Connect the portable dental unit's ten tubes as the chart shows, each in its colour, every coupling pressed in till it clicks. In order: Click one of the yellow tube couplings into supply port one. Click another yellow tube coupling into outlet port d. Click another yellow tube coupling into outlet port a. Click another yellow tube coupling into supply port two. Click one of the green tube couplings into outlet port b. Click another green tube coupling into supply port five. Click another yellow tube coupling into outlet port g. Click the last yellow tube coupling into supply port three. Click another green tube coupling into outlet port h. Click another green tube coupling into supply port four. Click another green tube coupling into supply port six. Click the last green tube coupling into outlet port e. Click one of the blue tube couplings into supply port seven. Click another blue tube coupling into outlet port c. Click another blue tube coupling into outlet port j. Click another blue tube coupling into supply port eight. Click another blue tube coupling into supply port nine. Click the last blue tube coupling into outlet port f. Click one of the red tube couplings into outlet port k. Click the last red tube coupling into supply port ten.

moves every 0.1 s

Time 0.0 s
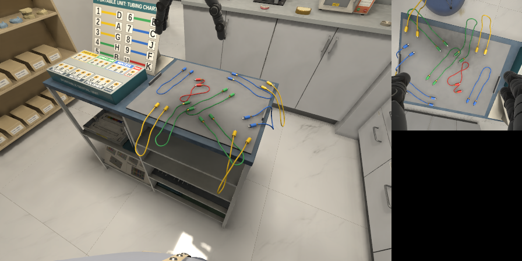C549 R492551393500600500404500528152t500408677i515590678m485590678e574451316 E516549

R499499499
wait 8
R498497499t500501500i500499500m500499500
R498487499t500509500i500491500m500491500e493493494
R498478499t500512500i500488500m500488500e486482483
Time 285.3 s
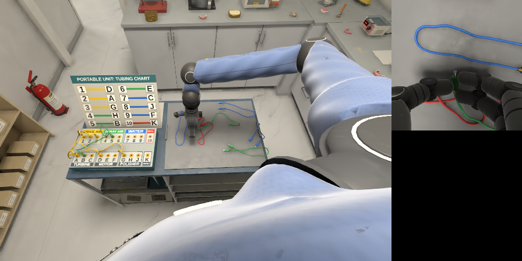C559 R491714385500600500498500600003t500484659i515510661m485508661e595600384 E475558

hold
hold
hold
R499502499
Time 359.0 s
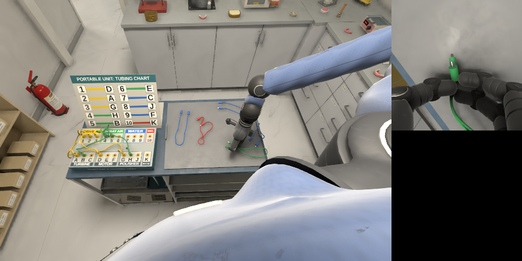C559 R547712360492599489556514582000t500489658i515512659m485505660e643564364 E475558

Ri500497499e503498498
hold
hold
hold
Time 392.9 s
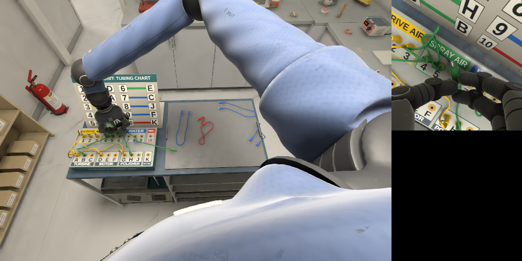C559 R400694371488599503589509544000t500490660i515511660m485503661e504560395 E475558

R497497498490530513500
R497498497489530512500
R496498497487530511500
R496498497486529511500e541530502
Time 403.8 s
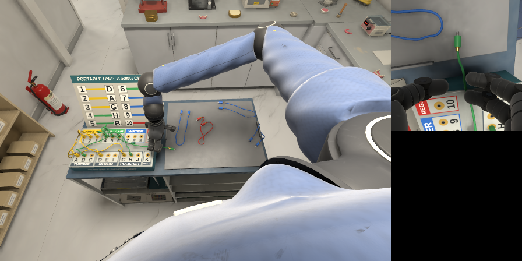C559 R451708361493600498482497402024t500476659i515523660m485523660e555592396 E475558

R508513498502501492500e475490504
hold
hold
hold
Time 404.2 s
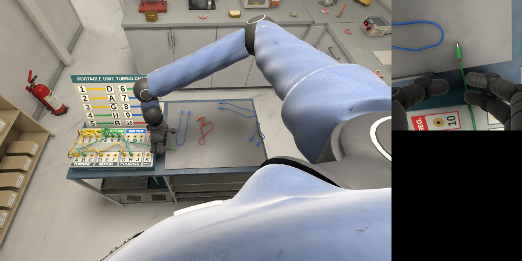C559 R454711361500600500481500402024t500476659i515523660m485522660e549590397 E475558

hold
hold
R498500498
hold
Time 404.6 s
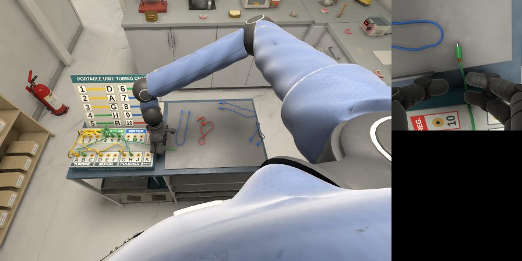C559 R453711361500600500481500402024t500476659i515523660m485522660e548590397 E475558

hold
hold
hold
Rm500501501
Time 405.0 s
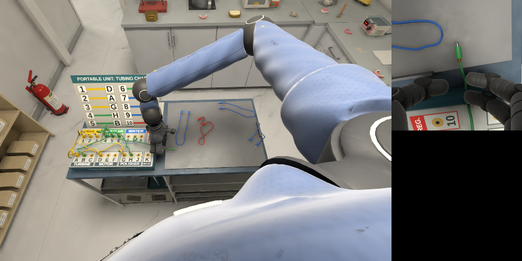C559 R453711361500600500481500402024t500476659i515523660m485522660e548590397 E475558

R500500498t500498500i500501500m500502501
R505505497500499500500
R510510495500498500500m500503501
R513515494500498500500
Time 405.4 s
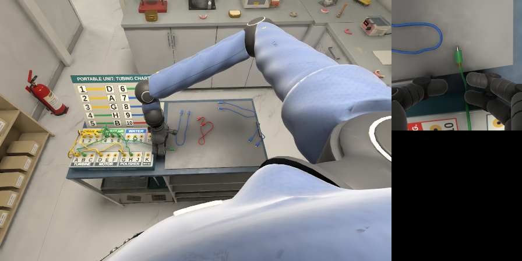C559 R456714360500600499483499401027t500474659i515524660m485524660e550591396 E475558

R513516494501498500500
R508514496m500500499
R502512498500499500500
R500508499
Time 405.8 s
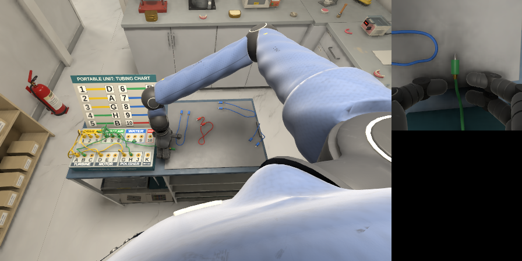C559 R459721359500600500485500401028t500474659i515524660m485525660e552595395 E475558

R500504499
R500501499
hold
hold
Rt500505500i500495500m500495500
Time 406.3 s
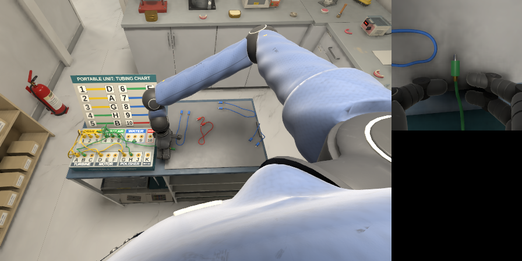C559 R459722359500600500485500401028t500474659i515524660m485524660e553596395 E475558

hold
Ri500495500
Rt500503500i500495500m500495500
Rt500503500i500495500m500495500
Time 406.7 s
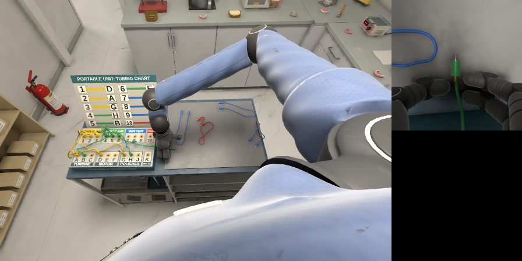C559 R459722359500600500485500401018t500478659i515519660m485519660e553596395 E475558

Ri500495500
Rt500504500i500495500m500495500
Rt500504500i500495500m500495500
Rt500504500i500495500
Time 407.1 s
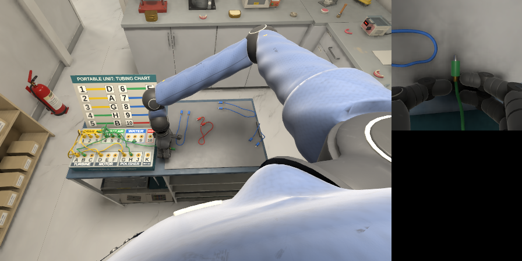C559 R459722359500600500485500401009t500482659i515513660m485514660e553596395 E475558

Rt500504500i500495500m500495500
Rt500504500i500495500m500495500
Rt500504500i500495500
Rt500505500i500495500m500495500
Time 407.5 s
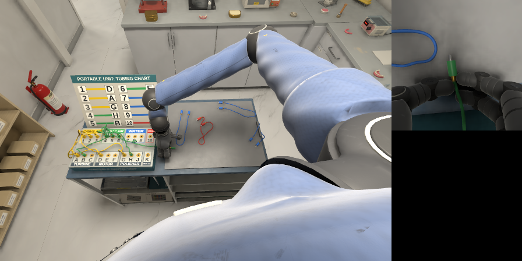C559 R459722359500600500485500401000t500486659i515508660m485508660e553596395 E475558

Rt500505500i500495500m500495500
Rt500500499i500500499
Rt500504497i500495497m500498498
Rt500509494i500491495m500495496
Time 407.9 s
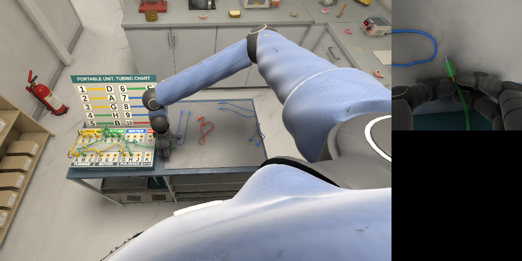C559 R459722359500600500485500401000t500487658i515507660m485504660e553596395 E475558

Rt500511494i500490495m500494496
R499498499t500507497i500493497m500497499
R499496499t500504498i500495498m500499500
R500493499
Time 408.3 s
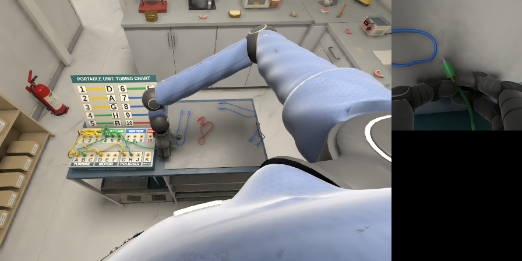C559 R459722359500600500485500401000t500490658i515506660m485502658e553596395 E475558

R500490499
R499487499
R499483499
R500482499e501487504
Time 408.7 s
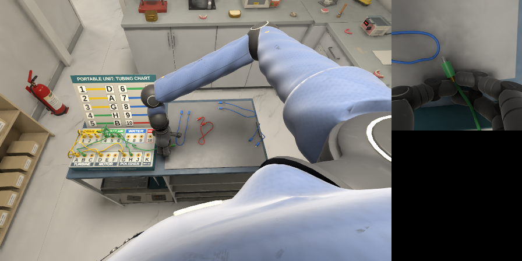C559 R459716359500600500485500401000t500490658i515506660m485502658e553593395 E475558

R500484498
R499488498
hold
hold
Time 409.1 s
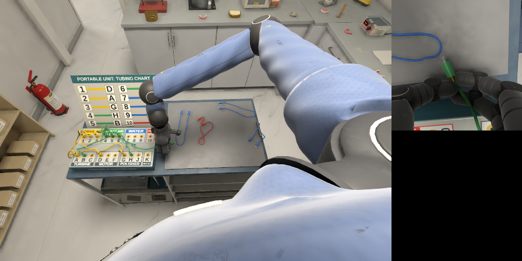C559 R459712359500600500485500401000t500490658i515506660m485502658e553590397 E475558

hold
R499506499
R500513499
R500516498
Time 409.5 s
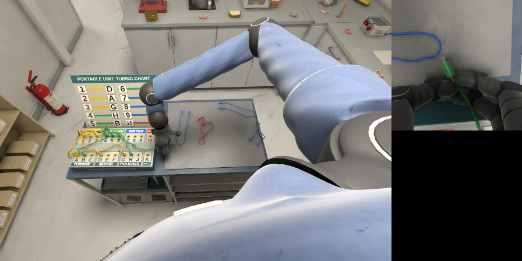C559 R459715359500600500485500401000t500490658i515506660m485502658e553592396 E475558

R500516499
R500512499
R500507499
hold
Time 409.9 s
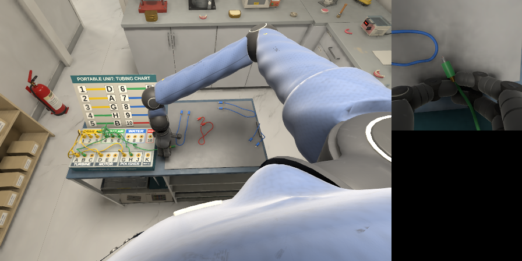C559 R459721359500600500485500401000t500490658i515506660m485502658e553595395 E475558

hold
R499499499
hold
hold
Rt500498499i500501499m500505500
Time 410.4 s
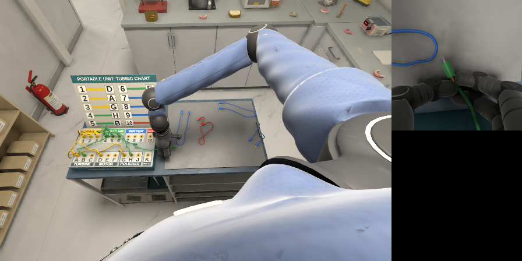C559 R459721359500600500485500401000t500490658i515506660m485502658e553595395 E475558

Rt500488501i500513501m500515502
Rt500482503i500521501m500524502
Rt500483501i500521500
Rt500490500i500513500m500513500
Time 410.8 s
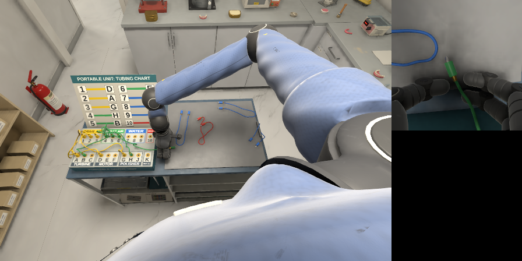C559 R459721359500600500485500401025t500475660i515522660m485522660e553595395 E475558

Ri500505500
Rt500499500i500501500
Rm500501500
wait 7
R500498498
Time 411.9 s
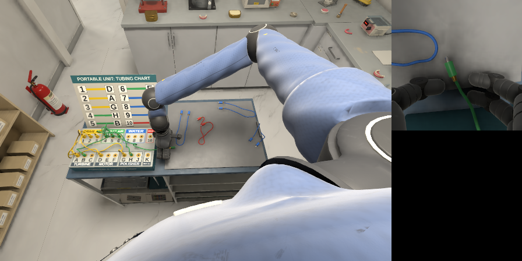C559 R459721359500600500485500401034t500471659i515527660m485527660e553595395 E475558

R500496498
R500494499
R500492499
R499491499
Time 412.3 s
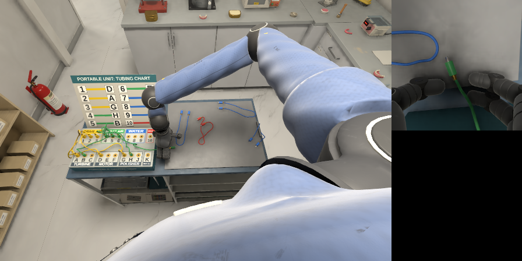C559 R459719359500600500485500401034t500471659i515527660m485527660e553594395 E475558

R499487499
R498484499
R492486500
R486489500e488493503
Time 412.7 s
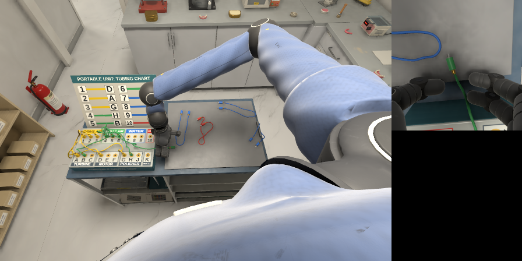C559 R458714359500600500485500401034t500471659i515527660m485527660e552591396 E475558

R484492501e484491503
R486495501e485489503
R492497500e492493502
hold
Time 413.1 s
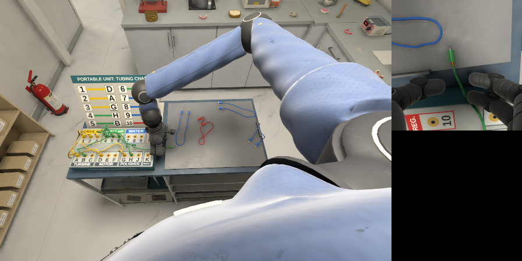C559 R453712360500600500485500401034t500471659i515527660m485527660e546588397 E475558

hold
hold
hold
hold
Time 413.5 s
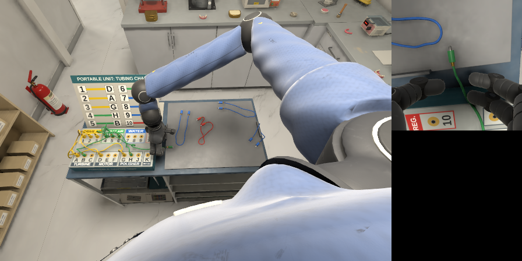C559 R453712360500600500485500401034t500471659i515527660m485528660e546587397 E475558

R501502499502497500500t500501500
R505504500505493500500t500504498i500497499m500497499
R508507500507490500500t500504500i500497500m500497500
R508508501508489499500t500504500i500496500m500495500
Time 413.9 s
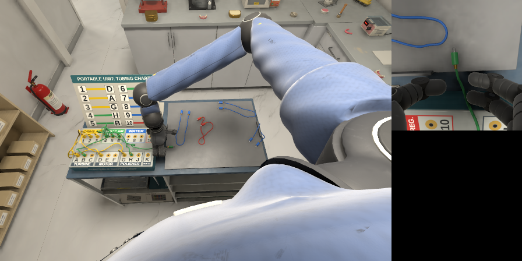C559 R455714360500600506495506400030t500474658i515526660m485526659e546588397 E475558

R507509500507490499500t500503499i500497499m500497499
R505509499505493500500t500501500i500498500m500498500
R503510499503496500500t500501499i500497499m500498499
R501509499t500505497i500494498m500495498
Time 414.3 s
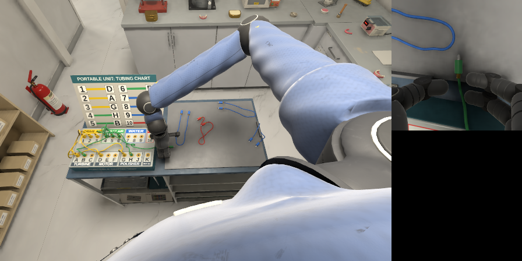C559 R457718361499599513506513401024t500476658i515523659m485523659e545590397 E475558

R500507499t500501500i500499500m500499500
R499504499t500503500i500497500m500497500
Rt500497503i500503502m500502502
hold
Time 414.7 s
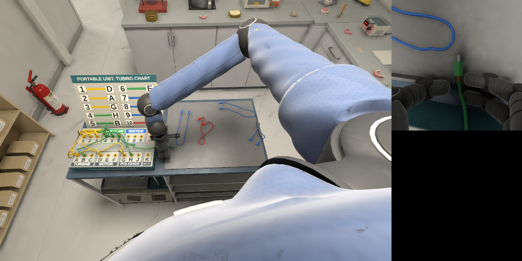C559 R457721361499599514507514401019t500479657i515520659m485520659e545591396 E475558

hold
Rt500499500
hold
R500499499
R501498499
hold
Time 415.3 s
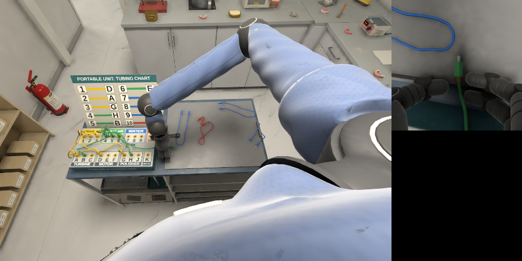C559 R457721361499599514506514401024t500476658i515522660m485522660e545591396 E475558

hold
hold
Rt500505500i500495500m500495500
hold
Rt500505500i500495500m500495500
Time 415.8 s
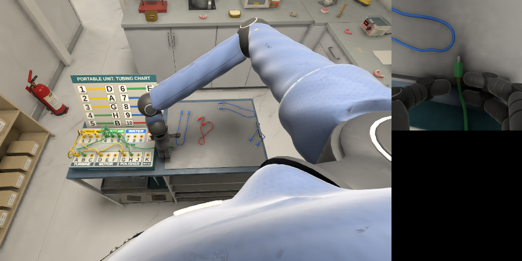C559 R457721361499599514506514401016t500480658i515518660m485518660e545591396 E475558

Rt500503500i500495500m500495500
Rt500503500i500495500m500495500
Rt500503500i500495500m500495500
Rt500504500i500495500m500495500
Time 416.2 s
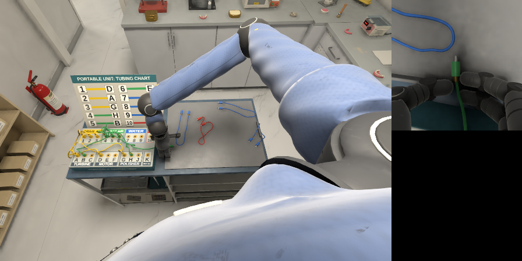C559 R457721361499599514506514401007t500484659i515513660m485513660e545591396 E475558

Rt500504500i500495500m500495500
Rt500504500i500495500m500495500
Rt500504500i500495500m500495500
Rt500505500i500500499m500495500
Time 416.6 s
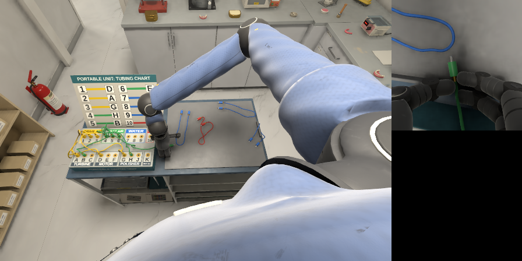C559 R457721361499599514506514401000t500487660i515509661m485508661e545591396 E475558

Rt500500499i500501499m500494499
Rt500503497i500497498m500497498
Rt500507495i500492497m500494496
Rt500510494i500490496m500494495
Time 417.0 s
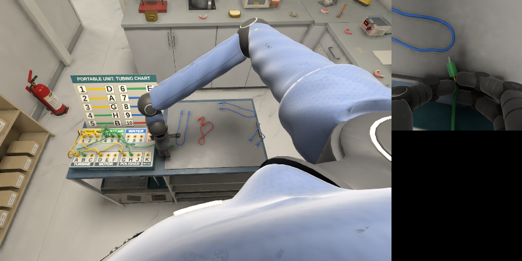C559 R457721361499599514506514401000t500488658i515507659m485506660e545591396 E475558

Ri500493497m500495497
R499498499i500493497m500495497
R499496499t500506497i500494498m500496498
R500493498t500505497i500495498m500497498
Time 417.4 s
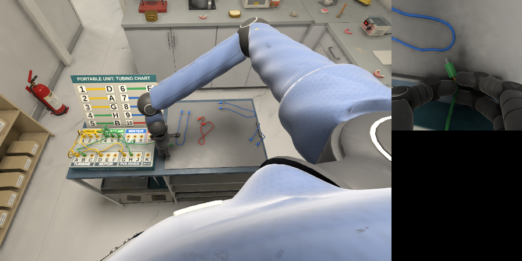C559 R457720361499599514506514401000t500489658i515507660m485505659e545591396 E475558

R500490498
R499487499t500505497
R499483500e501487504
R499481499
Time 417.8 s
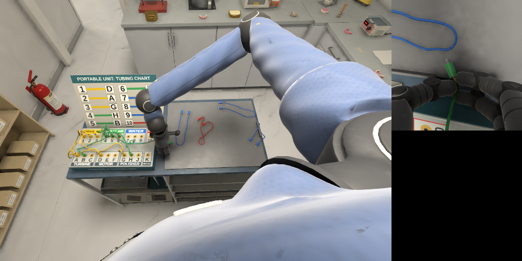C559 R457714361499599514506514401000t500489658i515507660m485505659e545587397 E475558

R499483498
R500489499
hold
R499498499
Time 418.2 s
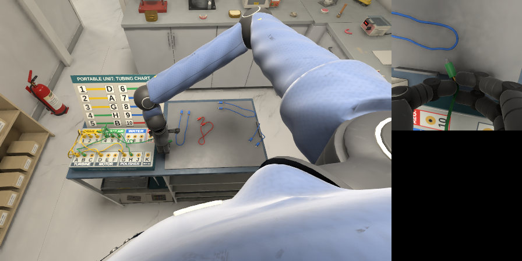C559 R457710361499599514506514401000t500489658i515507660m485505659e545584398 E475558

hold
hold
R497486498500501501500e500487503
R493473498500502502500e493468507
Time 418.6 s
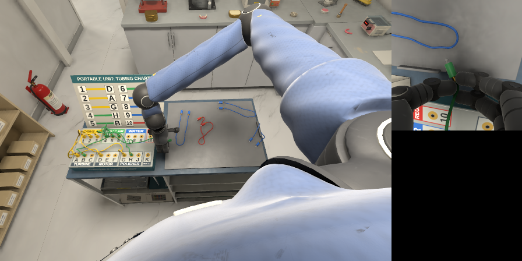C559 R456706361498599514505514401000t500489658i515507660m485505659e544582399 E475558

R486462497500503503500e492465507
R480456497500504505500e498471505
R475451497500506507500t500507496i500494497m500495497e500473504
R472450496500506507500t500508495i500493496
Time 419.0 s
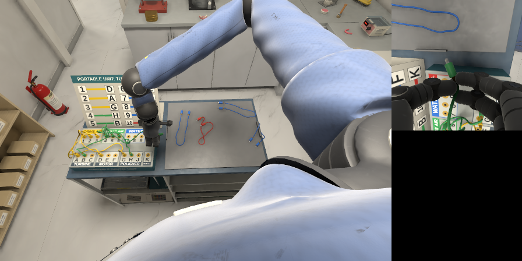C559 R447687360490598515497514401000t500489658i515507660m485505659e541568401 E475558

R468450497500506507500t500509495i500492496m500494497
R465451497499506507500t500510494i500491496m500493496
R463453496499506508500t500511493i500490495m500492495
R461455495500506508500t500510494i500491495m500493496e486478500
